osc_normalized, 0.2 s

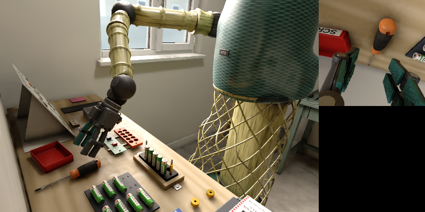R 835 126 97, 60 15 -79, -25 97 0, 56. Base. Camera 872 729 484, -41 -83 -38, -91 42 6

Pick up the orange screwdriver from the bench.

[0.025, 0.030, 0.016, 0.011, -0.054, 0.000, 0.00, 0.000, 0.000, 0.000]
